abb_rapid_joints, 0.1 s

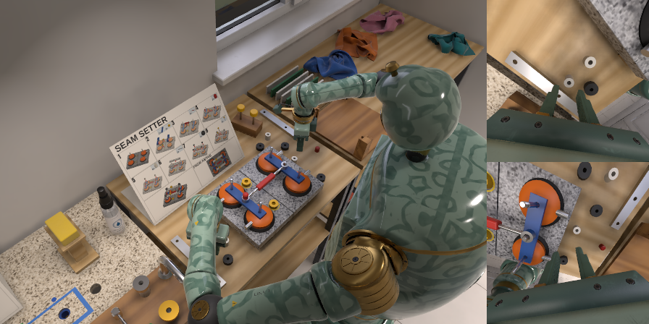R joints 48 58 -53 122 113 -124 78, 372 -281 139, -6 -2 -100, 34 -94 0, 31. L joints 64 37 -80 98 97 -102 17, 451 172 63, -1 0 -100, -96 -27 1, 34. Torso joints 366. Base. Camera 114 613 1123, 30 -57 -77, -87 -49 2
T_ROB_R: MoveAbsJ [48.2,58.2,-53.1,121.7,112.8,-124.1,77.7], vmax, fine, tool0;
T_ROB_R: g_MoveTo 30.6;
T_ROB_L: MoveAbsJ [64.4,36.9,-79.8,97.6,96.6,-102.1,17.0], vmax, fine, tool0;
T_ROB_L: g_MoveTo 33.7;
Set_torso [366.0];
Set_base [0.0,0.0,0.0];

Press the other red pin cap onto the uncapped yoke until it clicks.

T_ROB_R: MoveAbsJ [38.8,67.6,-45.2,122.8,108.0,-114.4,66.6], vmax, fine, tool0;
T_ROB_L: MoveAbsJ [64.5,36.9,-79.8,97.7,96.6,-102.2,17.2], vmax, fine, tool0;
